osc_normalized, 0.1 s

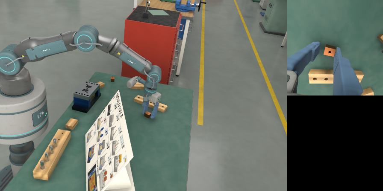R 720 155 23, -7 3 -100, -91 40 8, 43. Base. Camera 906 -1093 924, -14 83 -53, 97 23 11

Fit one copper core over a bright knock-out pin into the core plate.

[0.000, 0.001, 0.003, -0.004, 0.003, 0.000, 0.94, 0.000, 0.000, 0.000]
